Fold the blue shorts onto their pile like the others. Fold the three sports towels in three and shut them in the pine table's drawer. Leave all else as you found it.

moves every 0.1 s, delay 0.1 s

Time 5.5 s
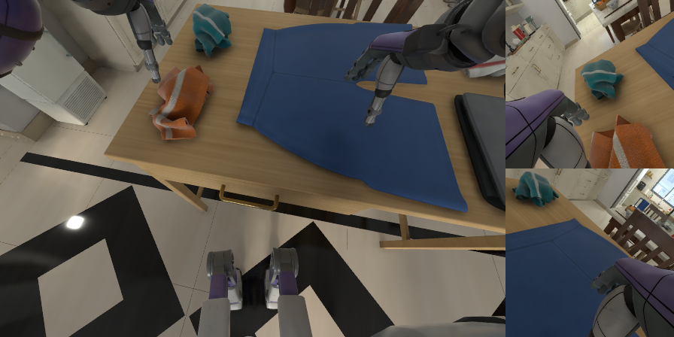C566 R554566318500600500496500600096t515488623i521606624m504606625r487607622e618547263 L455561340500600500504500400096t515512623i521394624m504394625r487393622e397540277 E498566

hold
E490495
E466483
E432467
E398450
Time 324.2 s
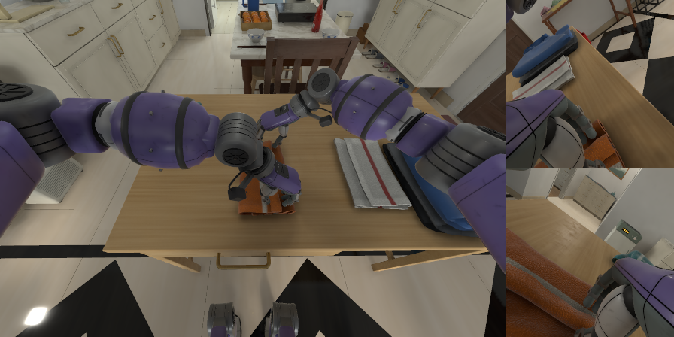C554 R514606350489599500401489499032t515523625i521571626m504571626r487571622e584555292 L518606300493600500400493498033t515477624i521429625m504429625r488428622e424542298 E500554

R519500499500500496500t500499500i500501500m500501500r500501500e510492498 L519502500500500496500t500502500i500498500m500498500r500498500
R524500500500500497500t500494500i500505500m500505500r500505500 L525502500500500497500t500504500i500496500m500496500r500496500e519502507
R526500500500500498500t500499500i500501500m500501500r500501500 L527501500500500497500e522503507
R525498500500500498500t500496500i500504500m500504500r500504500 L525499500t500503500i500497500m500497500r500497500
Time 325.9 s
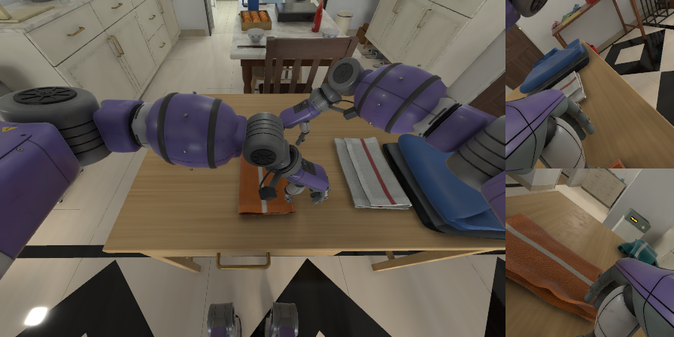C554 R529603349499600500400499499046t515516625i521578626m504577626r487578622e591550290 L533604301502600500400502497046t515484624i521423625m504422625r487422622e435545301 E500554

R489507497500500495500 L490507502500500498500
R494509498500500497500 L494509502500500498500
R496512498 L496512502500500499500
R498514499 L497513501
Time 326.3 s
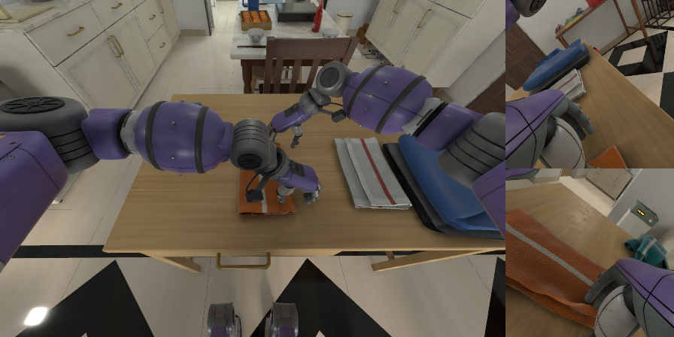C554 R526606348505600500400505499046t515516625i521578626m504577626r487578622e588550292 L529607302505600501400505497046t515484624i521423625m504422625r487422622e429547299 E500554

R499514499 L499512501
R500510499m500501500 L500509501
R500507500m500501500 L500506500
L499504500
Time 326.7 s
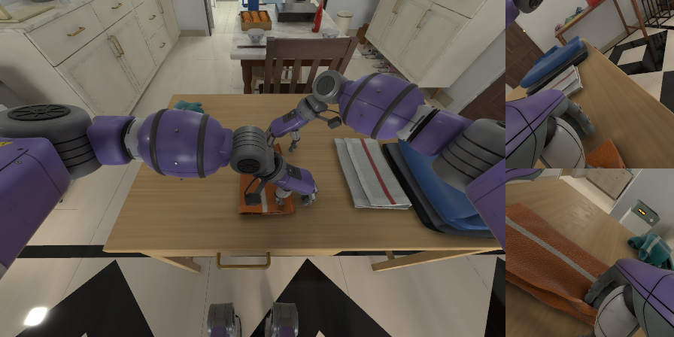C554 R525610348505600501400505499046t515516625i521577625m504577625r487578622e587552292 L529610302505600500400505497046t515484624i521423625m504422625r487422622e429550298 E500554

hold
Ri500502500m500503501
R502504500 L501504501t500501501
R506503500i500503500 L504503501
R511503500m499503501 L509502501
R518502500 L515502501
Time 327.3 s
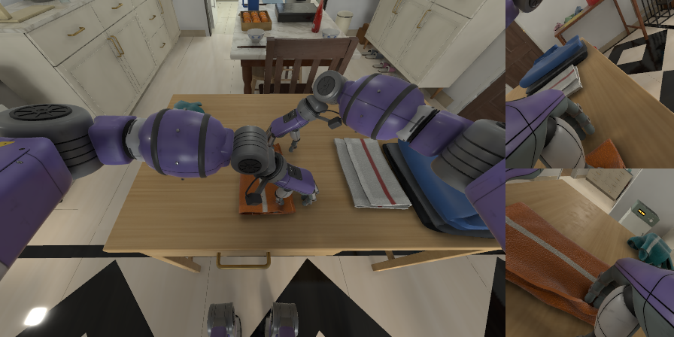C554 R525610348504600501400504499047t515516625i521578625m504578625r487578622e588552291 L529610302505600500400505497048t515485624i521423625m504422625r487422622e430550298 E500554

R524502500 L520502501t500497500
R527502501m500500501 L523501501t500496500
R525501501i500498501m500499501 L522501501t500495500
R526501501 L522500501t500494500
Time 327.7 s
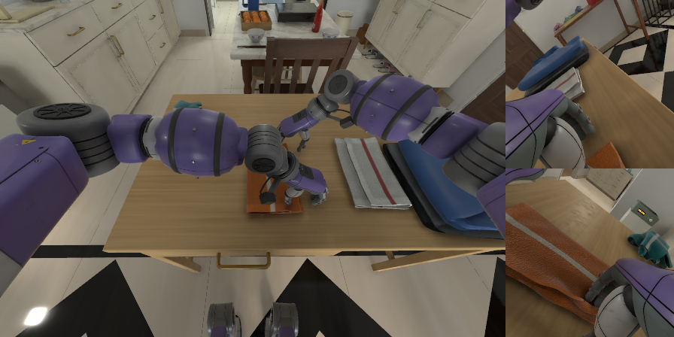C554 R533610348504600500400504499049t515516625i521580625m504580625r487578622e591552289 L536610303504600500400504497050t515488625i521423625m504422625r487422622e437551300 E500554

R525501501i500497501m500498501 L522500501
R526501501i500497500 L523501501
R525501500i500497499m500498500 L522501501t501496499
R526501500 L522500501
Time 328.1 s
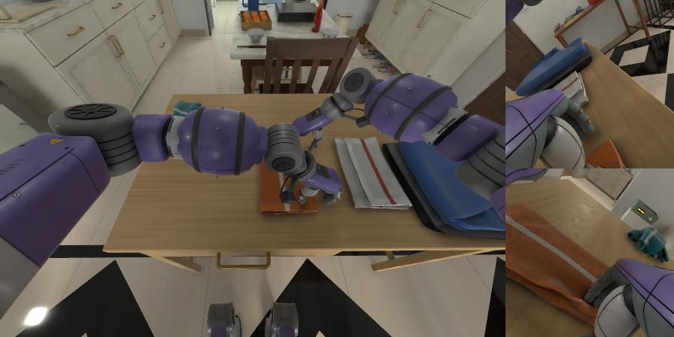C554 R542609349505600500400505499048t515516625i521579626m504579626r487578622e595552287 L545610303505600500400505497046t514484625i521423625m504422625r487422622e445552301 E500554

R526501501499500499500 L522500501
R525501501 L522500501t501499500
R524500501 L522500501
R520500500500500499500 L518500500t500501500
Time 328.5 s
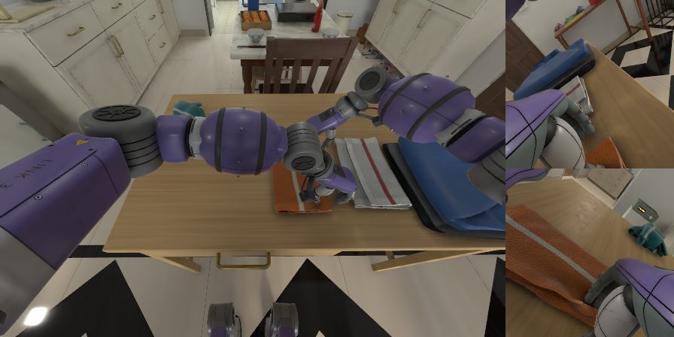C554 R552609349505600500400505499046t515516625i521577625m504578626r487578622e598551285 L553610303505600500400505497044t515481624i521423625m504422625r487422622e453553301 E500554

R514501500m501500500 L512501500t500501500
Lt500501500
R503501500 Lt500501500
Ri501500500m500500499
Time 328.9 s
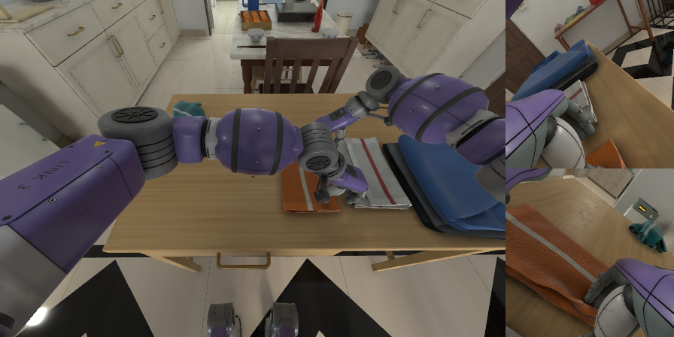C554 R558609349505600500400505499046t515516625i521577625m504578626r487578622e599551283 L559610303505600500400505497046t515483624i521423625m504422625r487422622e459553301 E500554

hold
L500500500
R500496501 L500496500
R500492501 L501491500
R500486501i499500500m499500501 L501486500499500499500
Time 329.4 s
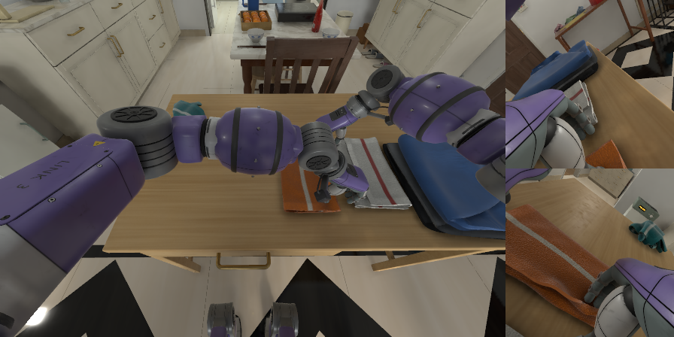C554 R558608349506600500400506499047t515516625i522577625m504578625r487578622e599551283 L559609303505600500400505497046t515484624i521423625m504422625r487422622e459553301 E500554

R500484500 L501482500
R500484500 L500483501
R500489500 L500488500
R500495501 L500495500
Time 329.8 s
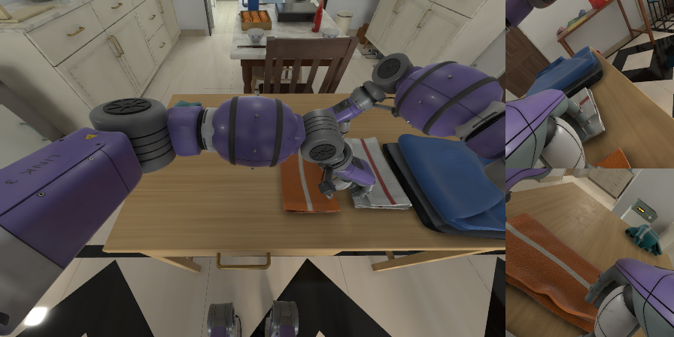C554 R558603349506600500400506499047t515516625i521577625m504578625r487578622e600548283 L559603303506600500400506497046t515484624i521423625m504422625r487422622e458550302 E500554

hold
R499500500
hold
hold
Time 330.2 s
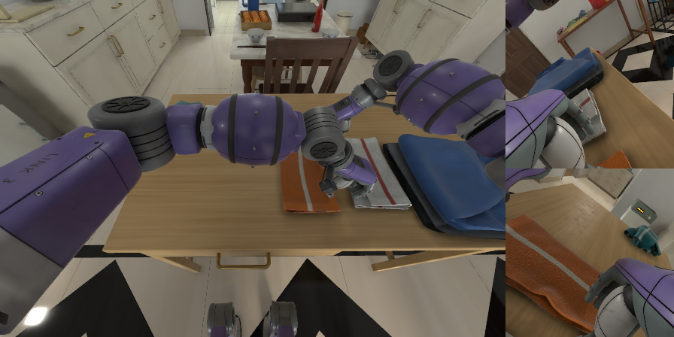C554 R558601349506600500400506499047t515516625i521577625m503578626r487578622e600548284 L559602303506600499400506497046t515484624i521423625m504422625r487422622e458549302 E500554

B502504500
B505510501
B508518501
B511525502
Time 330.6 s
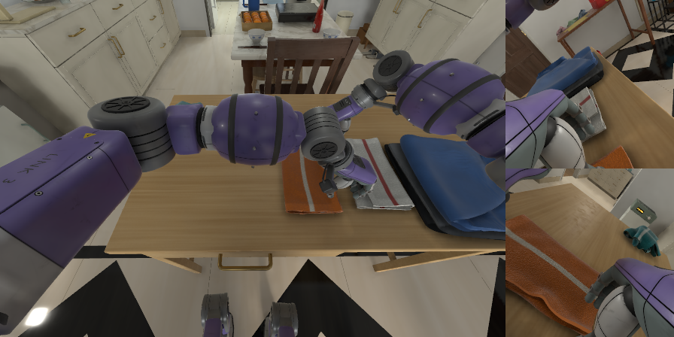C554 R558602349506600500400506499047t515516625i521577625m503578626r487578622e601548283 L559602303506600500400506497046t515484624i521423625m504422625r487422622e458549302 E500554

B514531502
B515534503
B516535502
B515534502
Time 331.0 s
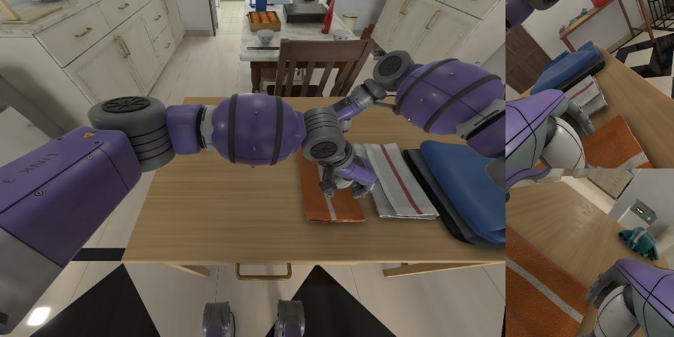C554 R558602349506600500400506499047t515516625i521577625m503578626r487578622e602548282 L559602303506600499400506497046t515484624i521423625m504422625r487422622e460549301 E500554

B515532502
B513528502
B511523502
B507516501
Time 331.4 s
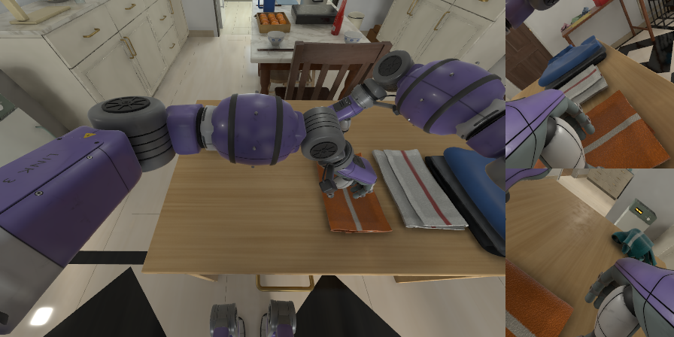C554 R558602349506600500400506499047t515516625i521577625m503578626r487578622e602548283 L559602303506600499400506497046t515484624i521423625m504422625r487422622e460549301 E500554

B503509501
hold
hold
hold
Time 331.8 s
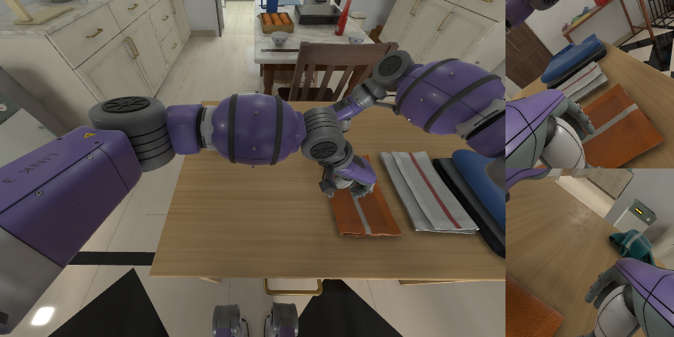C554 R558601349506600500400506499047t515516625i521577625m503578626r487578622e600548284 L559602303506600499400506497046t515484624i521423625m504422625r487422622e458549302 E500554

hold
hold
R495498502500501502500i500501500m501501500r500501500 L490495502500499500500t500501500i500499500
R490495503500503504500t500498500i500502500m501502500r500502500 L478491504500497501500m500499500r500499500
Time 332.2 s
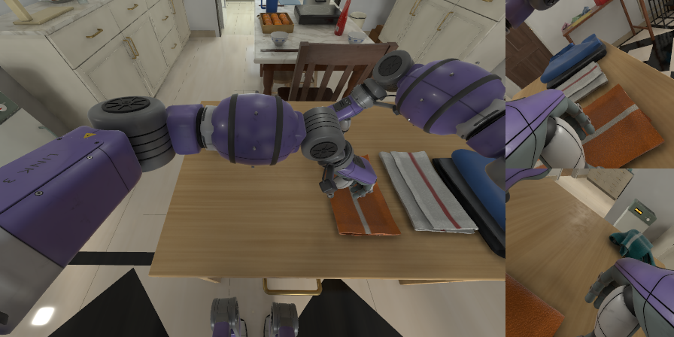C554 R558602349506600500400506499047t515516625i521577625m503578626r487578622e600548284 L559602303506600499400506497046t515484624i521423625m504422625r487422622e458549302 E500554

R483492505501505506500 L465486507500495501500
R479491507501506508500t500498500i500502500m500502500r500502500 L458483508500494502500t500502500i500499500m500498500
R477491508501507509500t500498500 L453481510500493502500m500499500r500499500e455485498
R477492508501507509500t500498500i500502500m500502500r500502500 L452481511500493502500i500499500m500499500r500499500e456483496
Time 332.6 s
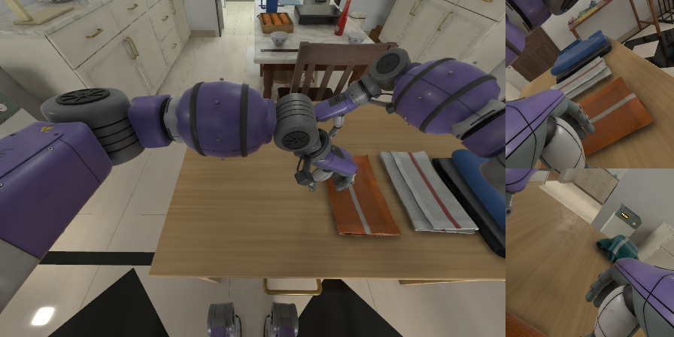C554 R551598352496600500400496506050t515514625i521579625m504580626r487580622e599549284 L544595306504600500401504490048t515485624i521422625m504421625r487421622e446547302 E500554

R476493508501507509500i500502500 L452481511499493502500i500499500e456484493
R475495508501506509500t500498500i500502500m500502500r500502500 L454482510499494502500t500501500i500499500m500499500r500499500e459486490
R475496508502507510500i500502500r500502500 L453483511500494502500i500499500r500499500e459486487
R475498508502507510500t501497500i500502500m500502500r500503500 L453483512500493501500t500501500i500499500m500499500r500498500
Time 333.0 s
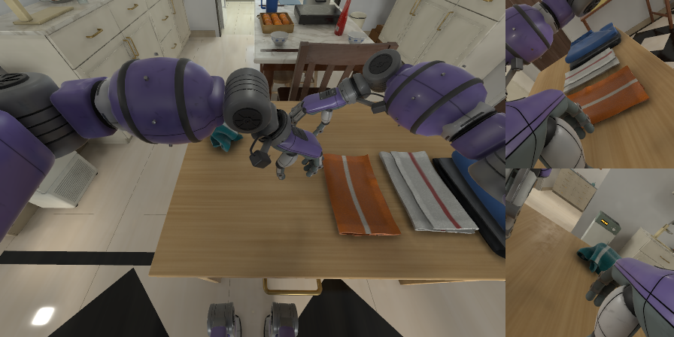C554 R542596355486599502402485514054t514512625i521581625m504582626r487582622e597551285 L527589310502600500402502481050t515486624i521421625m504420625r487420622e428540300 E500554

R474499508502506509500i500502500m500502500 L452484512501492498500i500499500
R472499508502506508500i500502500m500502500r500502500 L451484513503492493500t500501500i500499500m500499500
R472501508502506508500t500498500i500503500m500503500r500502500 L450485513505492490500i500499500
R473502507503506508500t500497500r500502500 L451486513505491488500t500502500i500499500m500499500r500499500e450499457
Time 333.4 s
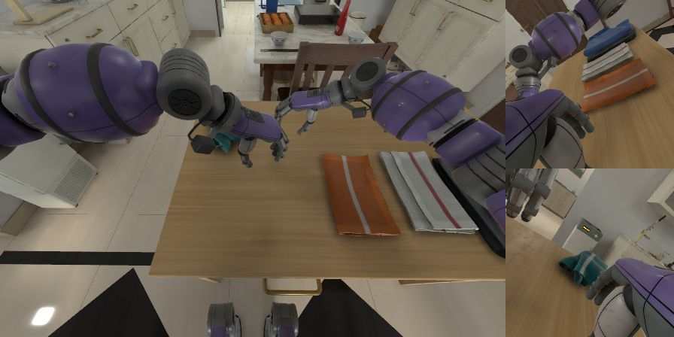C554 R529595358473596507407472524059t515510625i521584625m504584625r487585622e595555285 L505581316508600504405509470052t515487624i521420625m504419625r487419622e409537290 E500554

R472501508503505508500i500503500m500503500r500503500 L451486513505491488500t500501500i500499500
R471502508503505508500t500497500m500503500e490508503 L451487513506491488500t500501500i500499500m500499500r500499500
R470503509503505508500t500497500i500503500r500503500 L451488514506491487500t500501500i500499500
R470504508503506508500t500497500i500503500m500503500r500503500 L451488515506491487500i500499500m500499500r500499500
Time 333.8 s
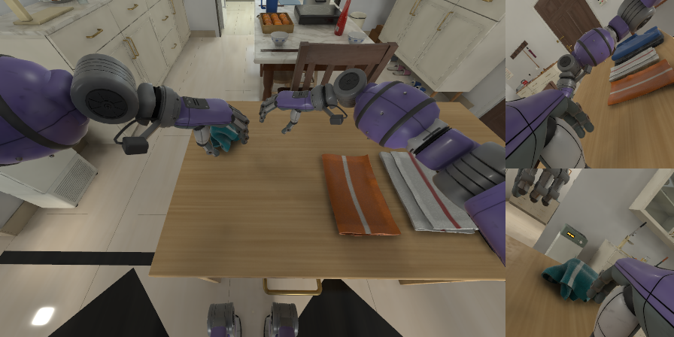C554 R517596362462592513413460529065t515507625i521587625m504588625r487588622e591559286 L486575321524596514413528460054t515488624i521419625m504419625r487418622e390537272 E500554

R470504508503506508500t500497500 L451488516505491488500i500499500m500499500
R471504508503505508500i500502500m500502500r501502500 L453489516505491488500
R476505507502504506500 L462492513505493490500
R482504505502503505500r500501500 L473495509504495493500
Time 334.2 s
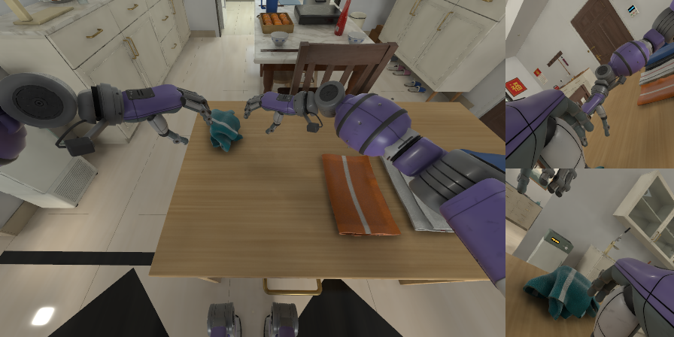C554 R505597366454586519420450534071t515504625i521590625m504590625r487590622e585564287 L467570328538589525425546452056t515489624i521418625m504418625r487417622e380536253 E500554

R491502503 L486497505
L496499502500499499500
L500500500
hold
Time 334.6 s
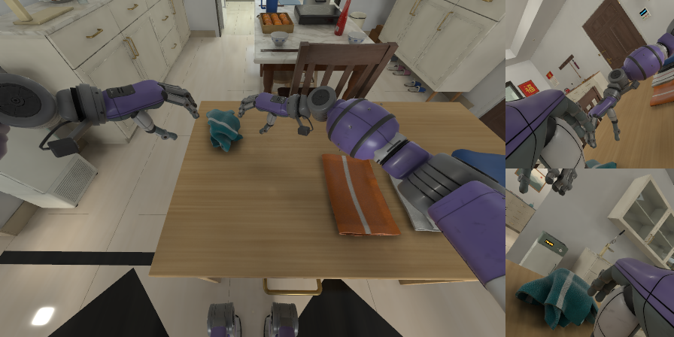C554 R501598367452585522423447535072t515503625i521590625m504590625r487591622e582567287 L462569330541587528429550451056t515489624i521418625m504418625r487417622e379536248 E500554

R499500500t500498500i500502500m500502500r500502500
R497501502500500501500
R493501505501499502500t500496500i500503500m500504500r500503500
R489502508501498503500
R487503509502498504500t500497500i500503500m500503500r500503500
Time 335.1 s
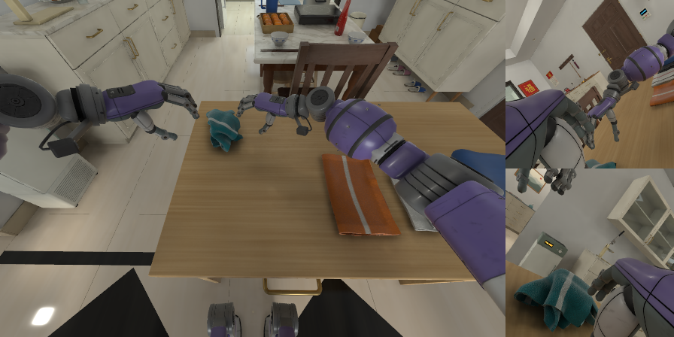C554 R500598368450584522423446534076t515501625i521592625m504592625r487593622e580567288 L462569330541587528429550451056t515489624i521418625m504418625r487417622e379536248 E500554

R485504509502498505500t500497500i500503500m500503500r500503500
R485504509502498505500t500497500i500504500m500503500r500504500
R484504509502497504500t500497500i500504500m500503500r500504500
R485505508502497504500t500497500i500503500m500503500r500504500
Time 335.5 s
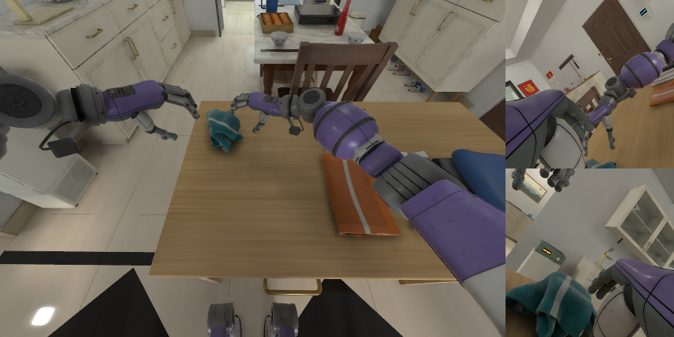C554 R494599371444580522426440530084t515497625i521596625m504596626r487597622e571570290 L462569330541587528429550451056t515489624i521418625m504418625r487417622e379536248 E500554

R484505507502498504500t500496500i500504500m500504500r500504500
R484506506501498504500m500504500
R483505505501498503500t500496499i500504500m500505500r500504500
R483504505501498503500
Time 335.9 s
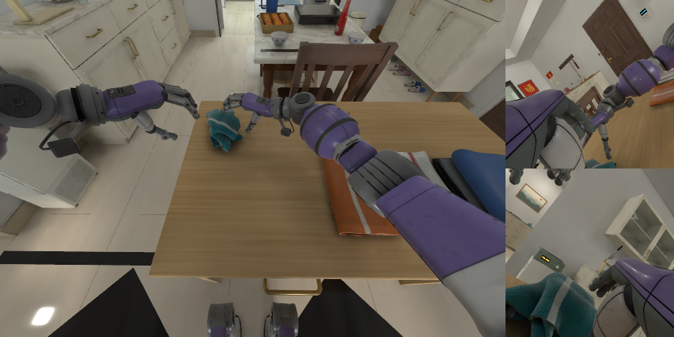C554 R487601374439576522428435526093t515493624i521602625m504601626r487601622e559570293 L462569330541587528429550451056t515489624i521418625m504418625r487417622e379536248 E500554

R483501504
R483500503
R486500502
R490500501
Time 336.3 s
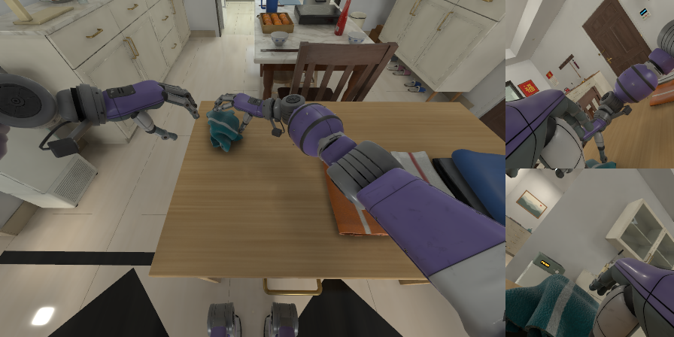C554 R480602376436574521430433524096t515490624i521602625m504604626r487604622e550567295 L462569330541587528429550451056t515489624i521418625m504418625r487417622e379536248 E500554

hold
R498500500
hold
hold
R500499500t500502501i499500500m500498500r500498500
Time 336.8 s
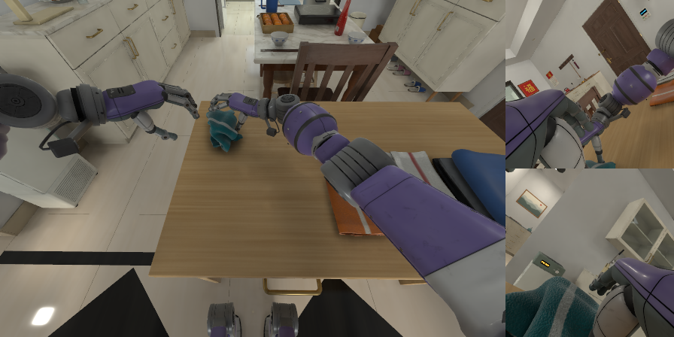C554 R477602376437574521430433524096t515490624i521602625m504604626r487604622e547566295 L462569330541587528429550451056t515489624i521418625m504418625r487417622e379536248 E500554

R499498500t500505501i500499500
R499497500i500497500m500496500r500496500
R499497500501499500500t500505501m500496500r500496500
R500497500t500503500i500496500m500496500
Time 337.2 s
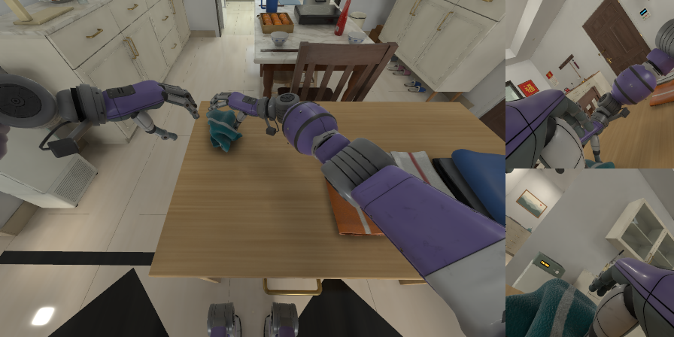C554 R477601376437574521430433524091t515494624i521599626m504601626r487601622e548566295 L462569330541587528429550451056t515489624i521418625m504418625r487417622e379536248 E500554

R500497499i500496500m500496500r500496500
R501498499i500496500m500495500r500496500
R502499499t500503500i500497500r500496500
R502498499t500507499i500497500m500495500r500496500
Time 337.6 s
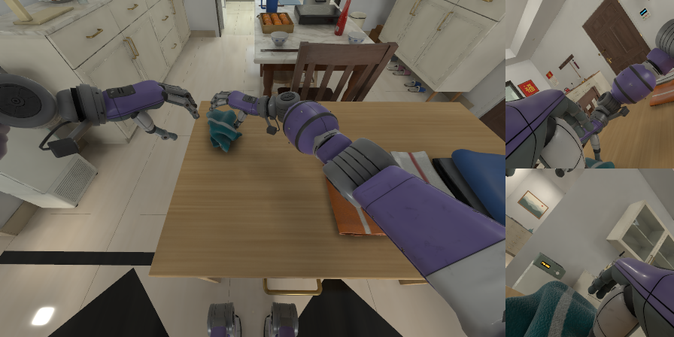C554 R477600376436574521429433523084t515497625i521595626m504596626r487597622e548566295 L462569330541587528429550451056t515489624i521418625m504418625r487417622e379536248 E500554

R502498499t500505500i500496500m500495500r500496500
R502498499t500508500m500495500r500496500
R503499499t500503500i500495500m500495500r500494500
R503499499m500495500r500496500
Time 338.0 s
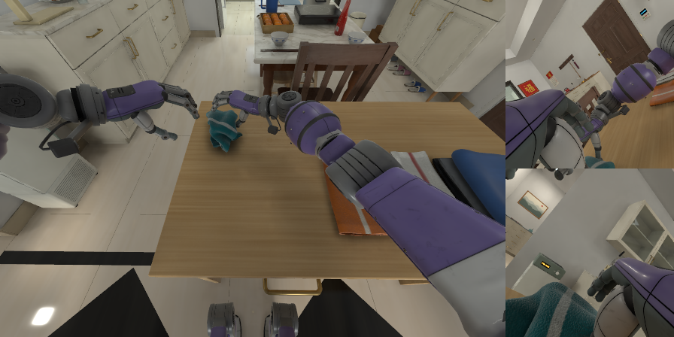C554 R478599375436574521429433523071t515504625i521590626m504590626r487591622e550567295 L462569330541587528429550451056t515489624i521418625m504418625r487417622e379536248 E500554

R503499499t500504500i500494500m500495500r500494500
R503500499t500508500i500496500m500495500
R503501499t500509500i500494500m500495500r500493500e506499500
R502501499t500508500m500495500
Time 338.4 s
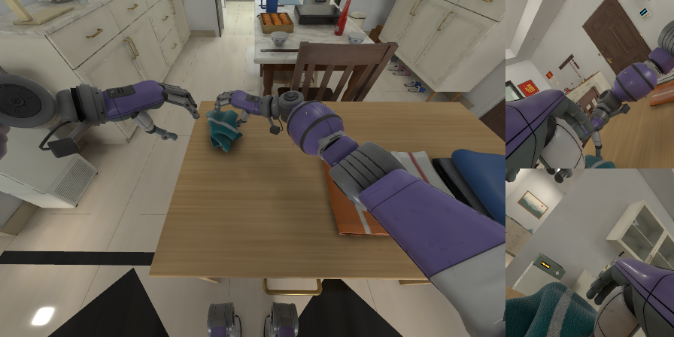C554 R479599375436574521429433523059t515510625i521584626m504584626r487585622e552568294 L462569330541587528429550451056t515489624i521418625m504418625r487417622e379536248 E500554

R503501499t500503500i500494500m500495500r500495500
R503501499t500502500i500495500m500495500r500495500
R504502499t500503500i500495500m500495500r500495500
R503502499t500504500i500494500m500495500r500495500
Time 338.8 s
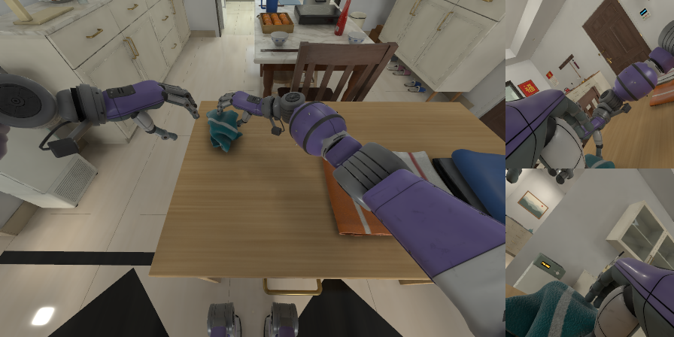C554 R480600374436574521429433523048t515515625i521578626m504578626r487578622e554568294 L462569330541587528429550451056t515489624i521418625m504418625r487417622e379536248 E500554

R503502499t500506500i500494500m500495500r500494500
R502502499i500494500m500495500r500494500
R503502498t500507500i500494500m500494500r500494500
R503502498i500494500m500494500r500494500
